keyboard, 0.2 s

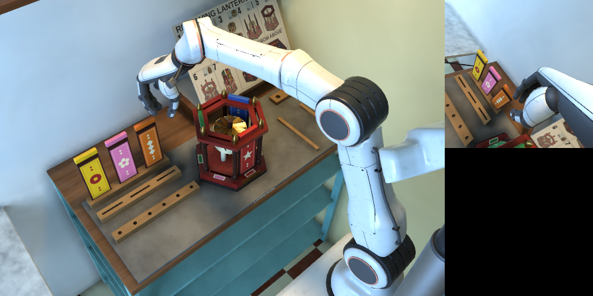R -186 866 904, 2 100 -3, -88 3 47, 27, tips 21 42 176, 33 90 178, 9 91 178, -14 57 93, -30 55 84. Base. Camera 1129, -2 75 66, 100 2 0

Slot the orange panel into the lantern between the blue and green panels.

> a21 f6 e8
